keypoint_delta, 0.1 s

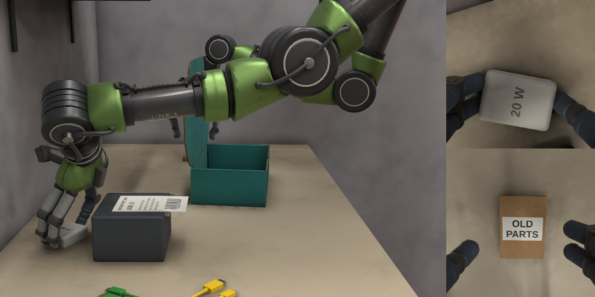R -75 291 1421, 0 99 14, 100 0 2, 76, tips 0 -47 146, 12 46 146, -12 46 147. L -260 343 854, -29 95 11, 38 1 93, 57, tips 0 35 145, 12 -38 147, -12 -40 146. Base. Camera 363, 0 23 97, 100 0 0

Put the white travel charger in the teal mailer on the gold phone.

R500500500495500500504500500t500500500i500500501m500500500 L500498499496500488507501515t500484497i500515497m500515498 B500500500
